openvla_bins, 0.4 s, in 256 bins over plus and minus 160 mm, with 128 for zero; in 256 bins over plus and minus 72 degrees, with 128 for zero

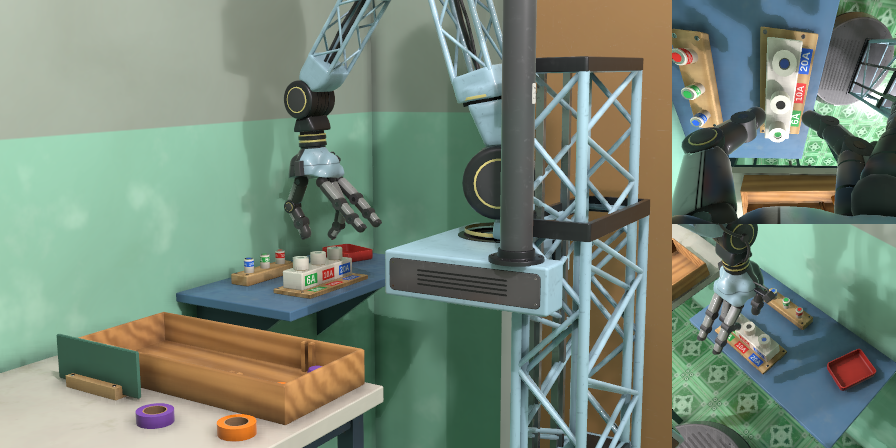R -37 10 1930, 7 99 13, 84 1 -54, 45, tips 0 -35 176, 30 125 157, 0 33 178, -30 123 158. Base. Camera 444, -2 -99 -16

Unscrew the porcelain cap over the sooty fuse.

128 131 128 128 136 130 77 128 128 128 128 128 128 128 128 128 128 129 127 128 128 128
